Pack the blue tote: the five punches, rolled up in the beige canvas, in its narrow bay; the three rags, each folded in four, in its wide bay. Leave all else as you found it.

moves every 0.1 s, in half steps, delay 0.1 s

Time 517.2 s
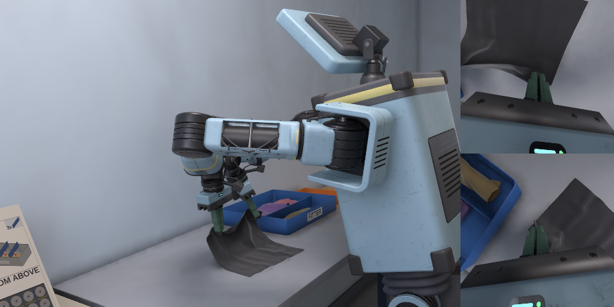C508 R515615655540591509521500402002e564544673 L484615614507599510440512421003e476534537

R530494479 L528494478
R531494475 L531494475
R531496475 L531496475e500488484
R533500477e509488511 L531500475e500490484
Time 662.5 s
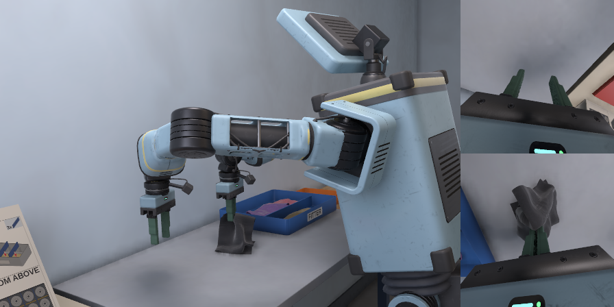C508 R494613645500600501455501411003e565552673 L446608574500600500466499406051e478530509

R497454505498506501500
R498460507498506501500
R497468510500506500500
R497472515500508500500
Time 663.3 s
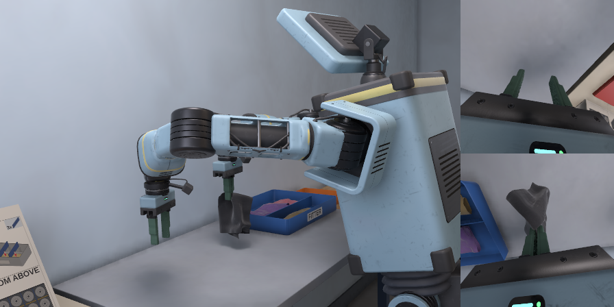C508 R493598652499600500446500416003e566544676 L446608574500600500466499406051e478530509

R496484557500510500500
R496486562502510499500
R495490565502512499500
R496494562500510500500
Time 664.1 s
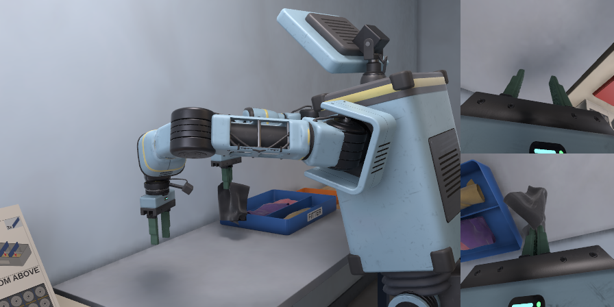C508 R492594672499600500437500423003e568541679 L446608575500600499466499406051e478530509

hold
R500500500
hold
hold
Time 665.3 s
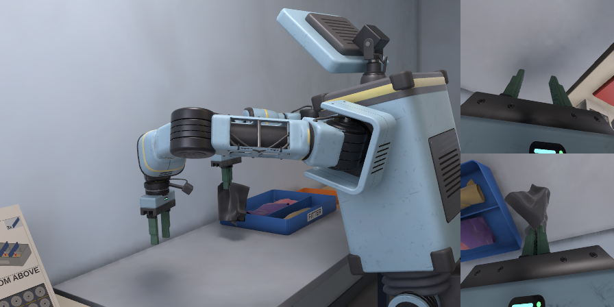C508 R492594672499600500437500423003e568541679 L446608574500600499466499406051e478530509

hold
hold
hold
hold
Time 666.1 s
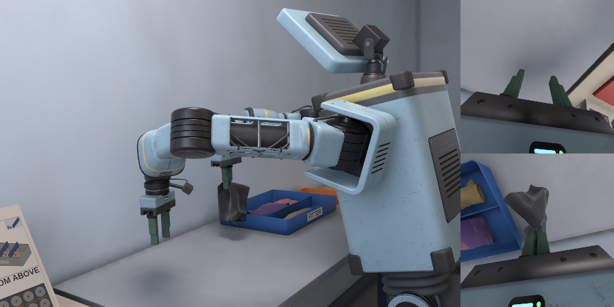C508 R492594672499600500437500423003e568541679 L446608574500600499466499406051e478530509

hold
hold
hold
hold
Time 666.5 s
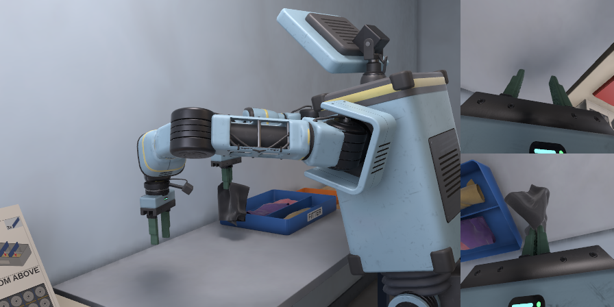C508 R492594672499600500437500423003e568541679 L446608574500600499466499406051e478530509

hold
hold
hold
hold
hold
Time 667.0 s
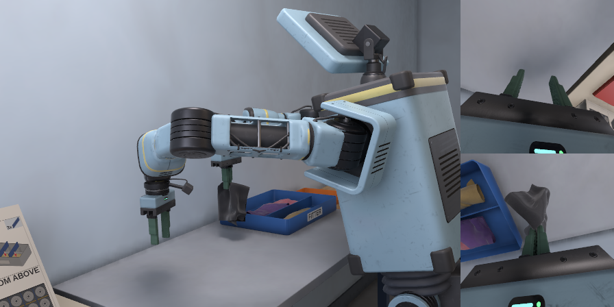C508 R492594672499600500437500423003e568541679 L446608574500600499466499406051e478530509

hold
hold
R514500540500502500500
R528500577
R535500592
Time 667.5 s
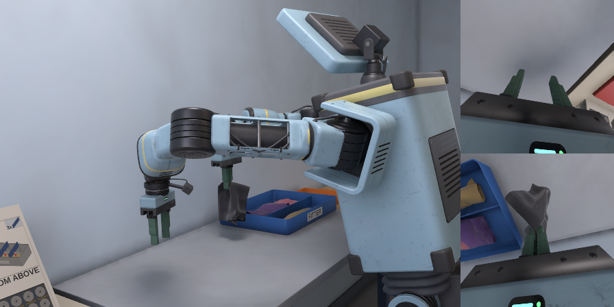C508 R493594675500600500436500423003e570541680 L446608574500600500466500406051e478530509

R531500585500502500500
R528500575
R525500567500502500500
R521500559499502498500
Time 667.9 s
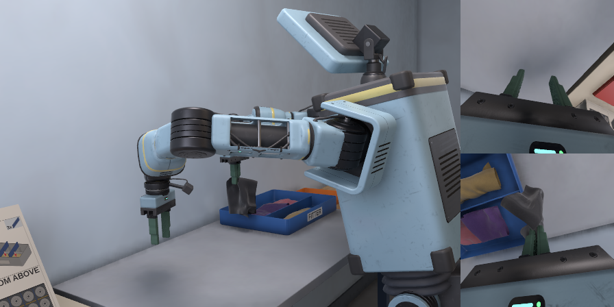C508 R500594693499600500435500424003e577541688 L446608575500600500466499406051e478530509

R519500554
R516500543502502499500
R512498534
R509498524500502500500
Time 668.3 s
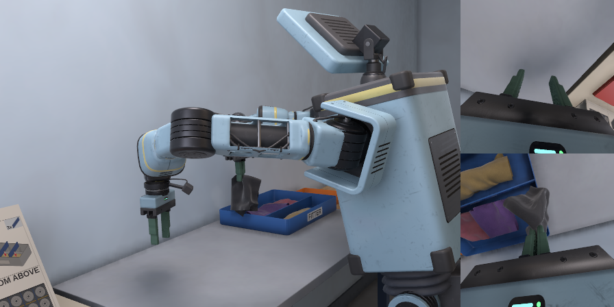C508 R504594705500600500434500424003e580541691 L446608575500600499466499406051e478530509

R506504513500504500500
R502524506498504501500
R500544500495502504500
R498562497494502505500
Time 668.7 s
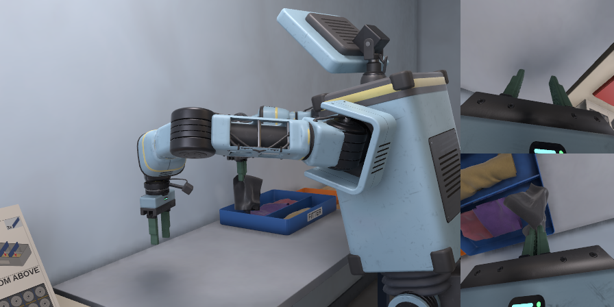C508 R505596708500600500433500426003e580542691 L446608574500600500466499406051e478530509

R499568498494502505500
R502558503492502506500
R507544509491502507500
R515536519491502507500
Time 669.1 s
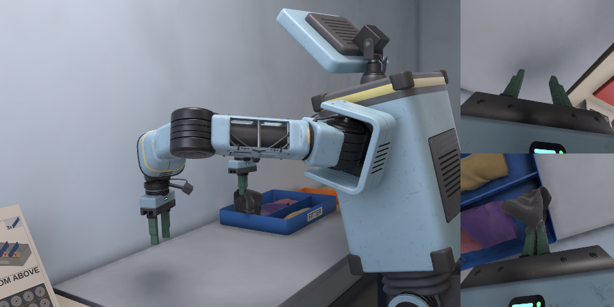C508 R505609708496600494432493427003e582550692 L446608574500600499466499406051e478530509

R521534527491502507500
R522532531491502507500
R522530531491502507500
R524528530492502503500
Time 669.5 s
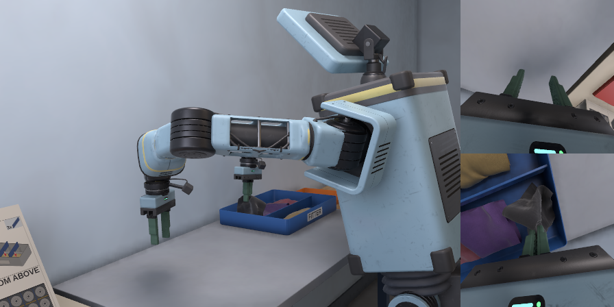C508 R509617714490599487432484429003e587555695 L446608574500600500466499406051e478530509

R522526528494500502500
R521526530497500502500
R522526531497500502500
R525526531497500502500
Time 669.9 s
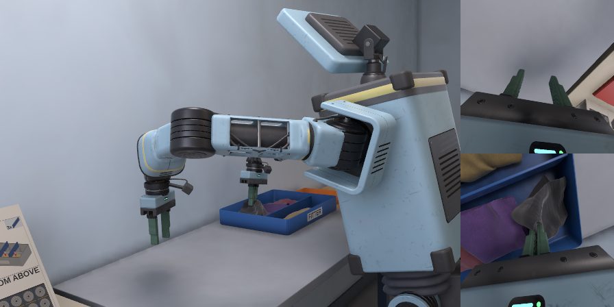C508 R514623720488598483432479430003e590558696 L446608574500600500466499406051e478530509

R525522531495500504500
R523520533
R522520531497500502500
R514512517
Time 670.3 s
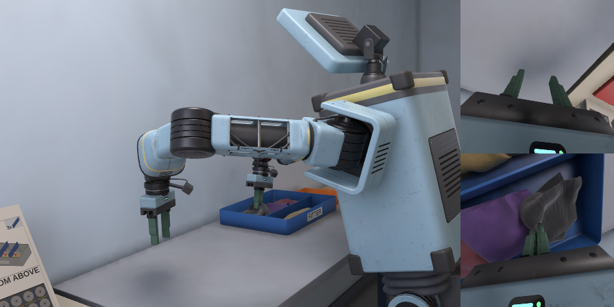C508 R520628727486597480432476430003e591561697 L446608574500600499466499406051e478530509

R505504506
hold
hold
hold
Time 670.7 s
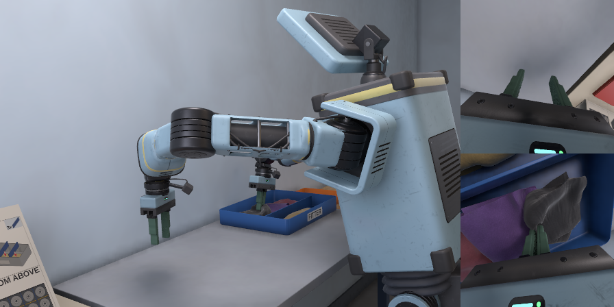C508 R521629729485597479433475431003e591561696 L446608574500600500466499406051e478530509

hold
R500488500
R501476502502502499500
R501472502
R501472502502500499500
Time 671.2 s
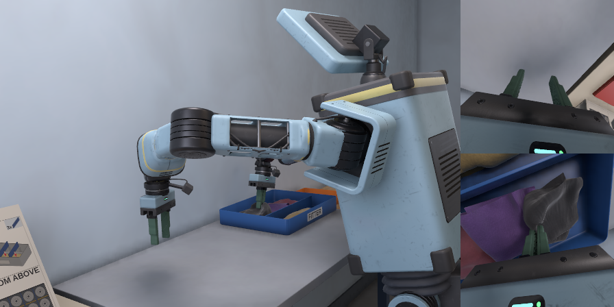C508 R521627730485597480432475431003e592560697 L446608574500600499466499406051e478530509

R501472502
R500474500
R500484500
R500496500500500500500
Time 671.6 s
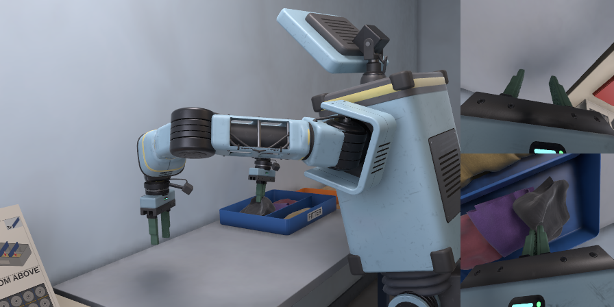C508 R521621730485597481432476431003e594557699 L446608574500600500466499406051e478530509

hold
hold
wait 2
R494490492502500499500
R488480484503500498500
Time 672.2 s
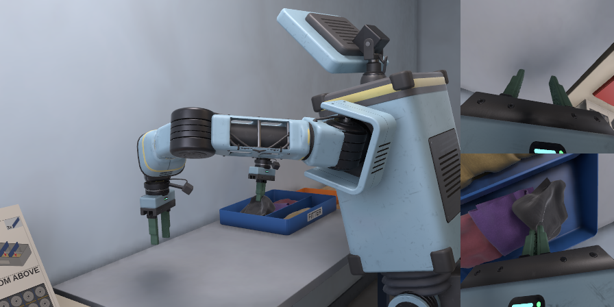C508 R521620730486597481432476431003e594557699 L446608574500600499466499406051e478530509

R485474481
R488474481503500498500
R488476481
R486478483502500499500
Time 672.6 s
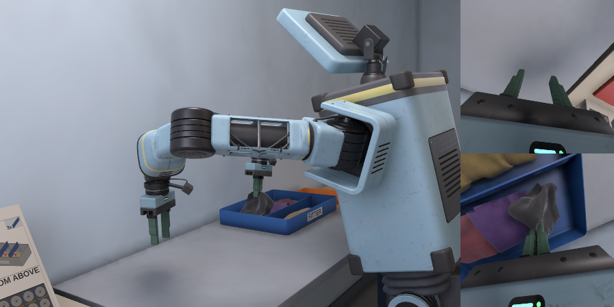C508 R518615726487598484432479430003e594555700 L446608574500600499466499406051e478530509

R491486489502500499500
R496494495
hold
hold
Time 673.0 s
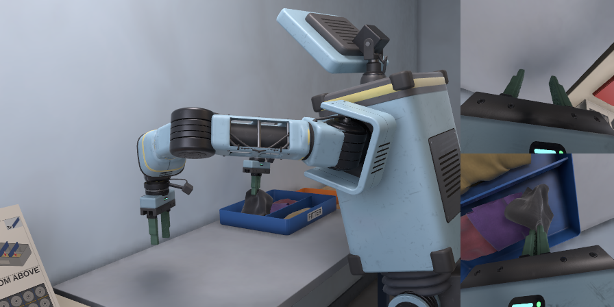C508 R517612724488598484432481430003e593553699 L446608574500600499466499406051e478530509

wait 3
R501502502
R513510510
R525516519498502501500
R527520522
R522520518497502500500
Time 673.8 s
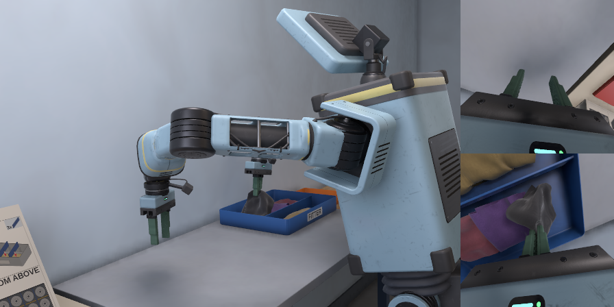C508 R520614726488598484431480430003e595554701 L446608574500600500466500406051e478530509

R517522515497502500500
R510522510498502501500
R504522505498502501500
R500522503
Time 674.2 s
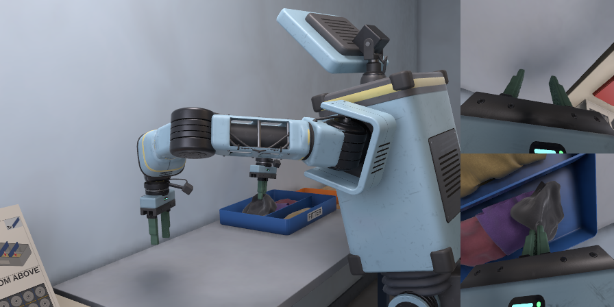C508 R523619729487598483430479431003e597556701 L446608574500600500466499406051e478530509

R496524501498500501500
R492526503
R491524505498500501500
R489524506498502501500
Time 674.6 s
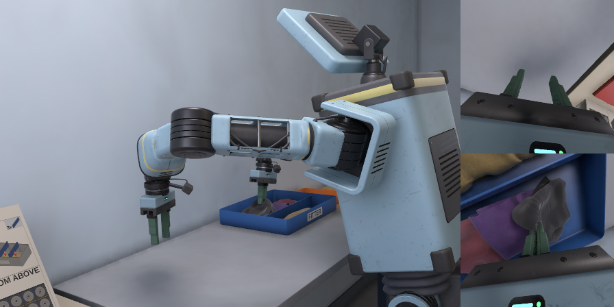C508 R523624730486597482430477432003e595559699 L446608574500600499466499406051e478530509

R486524508498502501500
R488524507498500501500
R493516501
hold
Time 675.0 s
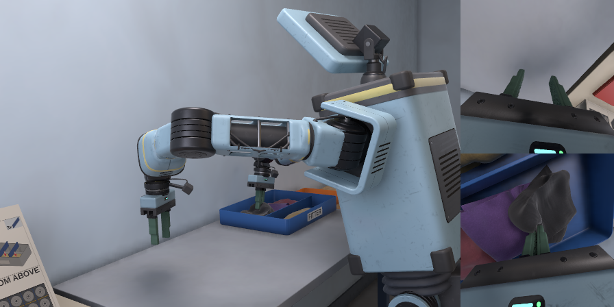C508 R520629731485597480430476433003e586561693 L446608574500600499466499406051e478530509

hold
hold
hold
R498500501
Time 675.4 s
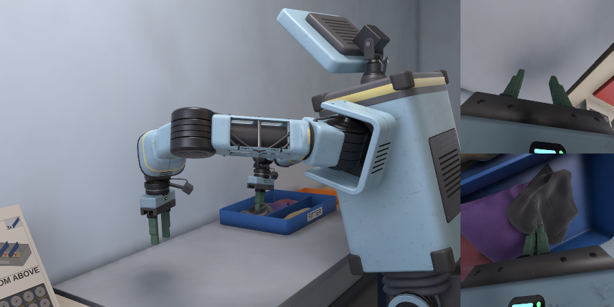C508 R520630731485597480430476433003e585561692 L446608575500600499466499406051e478530509

R499488498e508504504
R497468490502498499500e530498522
R496454485503498498500
R494452477503498498500
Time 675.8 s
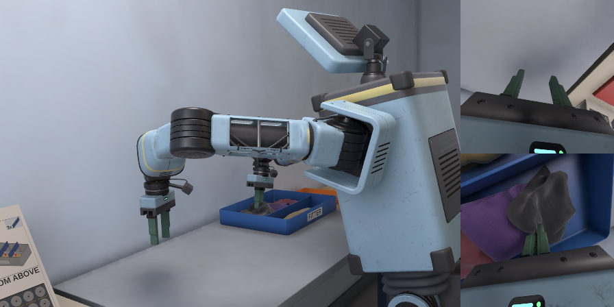C508 R519627730486597481431476432003e588561694 L446608574500600500466499406051e478530509

R489448473504498499500
R488446471503498498500
R485442468503498498500
R481436466505496496500
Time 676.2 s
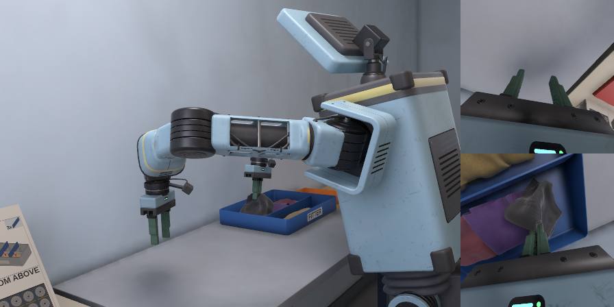C508 R518616725488598484431480430003e593557699 L446608574500600500466499406051e478530509

R477430462506496495500
R473426455506496495500
R470434452506496495500
R468450449508496494500
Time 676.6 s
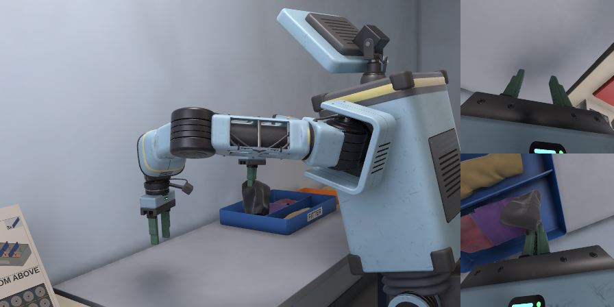C508 R513601716491599488433485428003e590550698 L446608574500600499466499406051e478530509

R460468443506496495500
R452484433505498496500
R445492424503498498500
R437494417503498498500
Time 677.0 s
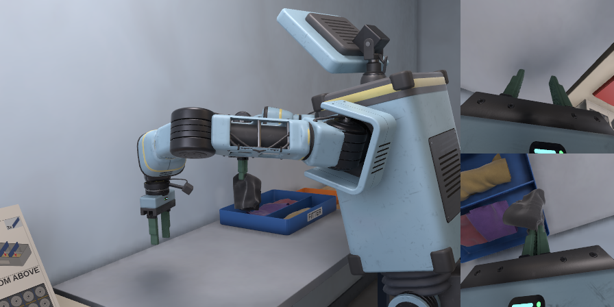C508 R504593704495600492434491425003e582545693 L446608574500600499466499406051e478530509

R443496425504498499500
R457498442504496499500
R475510469
R492526493497500502500
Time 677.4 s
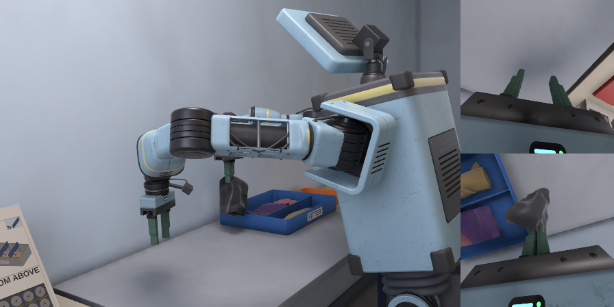C508 R492592688497600495435494424003e570544681 L446608574500600499466499406051e478530509

R505544509494502505500
R510554520492502506500
R518552526491500507500
R527540537491500507500
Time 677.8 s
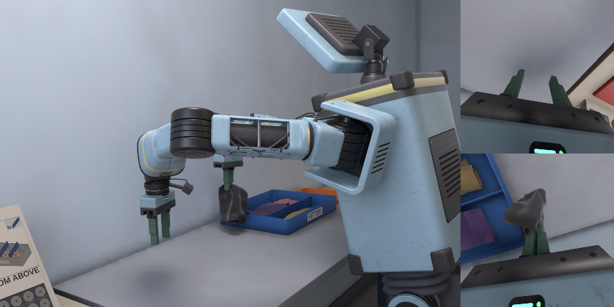C508 R492601689494599492435490425003e572549682 L446608575500600499466499406051e478530509

R534528547489502509500
R538524551488502507500
R538524551489502506500
R532526546
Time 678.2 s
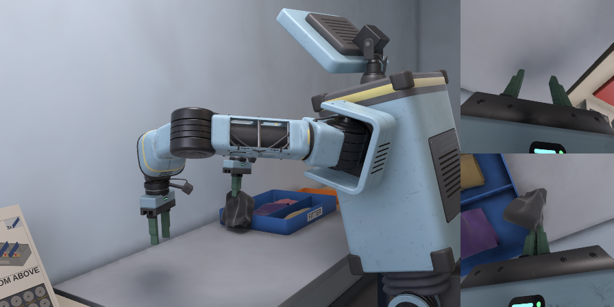C508 R499608698488598484435480426003e581554691 L446608574500600500466500406051e478530509

R528526539497500502500
R524526534497500502500
R523526533497502502500
R522524531497502502500
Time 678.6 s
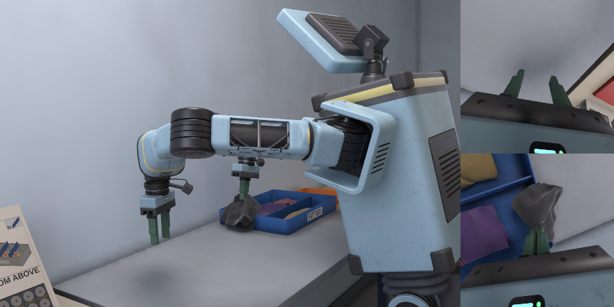C508 R506613707485597480436476427003e587557695 L446608574500600500466500406051e478530509

R521520530497500502500
R520516525498500501500
R519516524
R517514525
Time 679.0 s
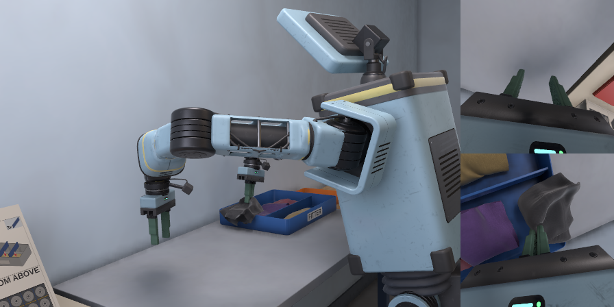C508 R510618713484596478436473428003e590560696 L446608574500600500466499406051e478530509

R515512522499502498500
R514508517
R510504513
R505502506
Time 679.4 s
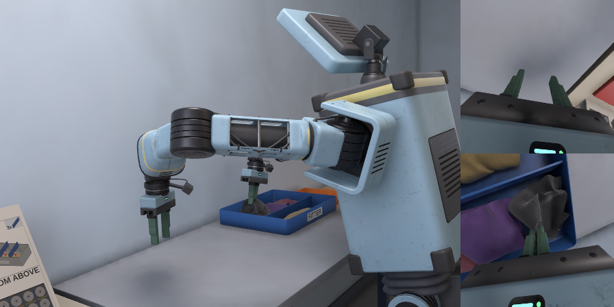C508 R514621718484596478435473429003e591561697 L446608574500600499466499406051e478530509

hold
hold
hold
hold
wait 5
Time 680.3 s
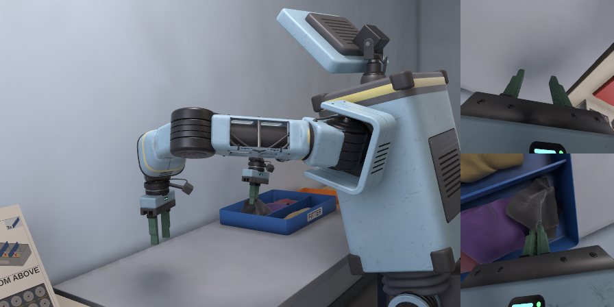C508 R514621719484596478435473429003e592561697 L446608574500600499466499406051e478530509

R494482492503502498500
R488466484508502497500
R485456478511502494500
R487456477509502493500
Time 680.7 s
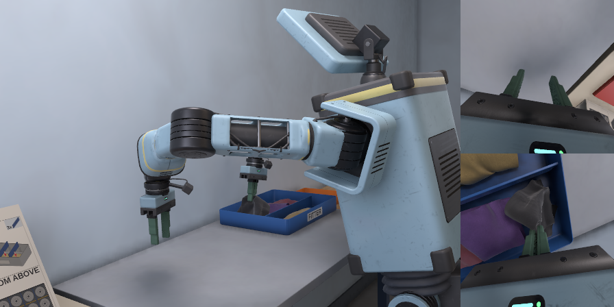C508 R512616717486597482434477429003e592559698 L446608575500600500466499406051e478530509

R484450477508502494500
R485448474507504492500
R485440468508510491500
R487432467510518490500
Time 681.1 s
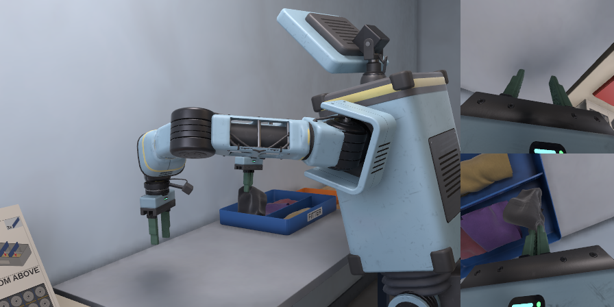C508 R509605711491599488430485430003e589553697 L446608575500600499466499406051e478530509

R487434467510524490500
R487448467508526491500
R488468471505530493500
R489486476500534497500
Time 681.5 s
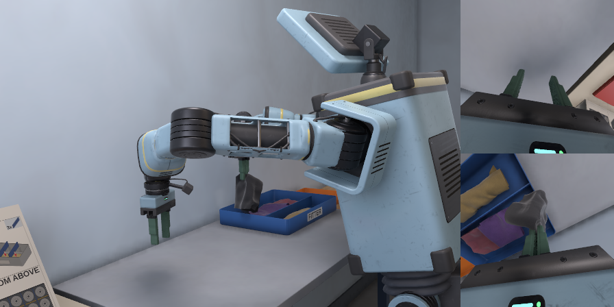C508 R506592704497600496418495443003e584545695 L446608574500600499466499406051e478530509

R490496477499536498500
R491496476502536499500
R491496476502536499500
R490496477500536500500
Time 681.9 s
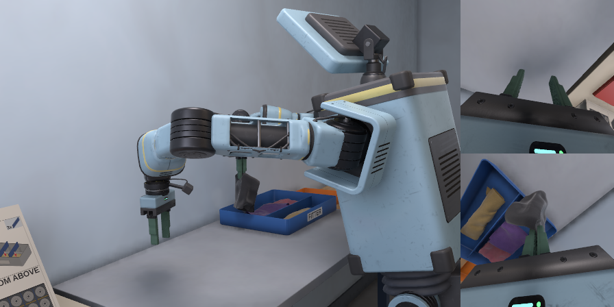C508 R504591699497600498406496467003e582544693 L446608575500600499466499406051e478530509

R491496479500536500500
R491498479500538497500
R491498479500538497500
R492498481502536499500
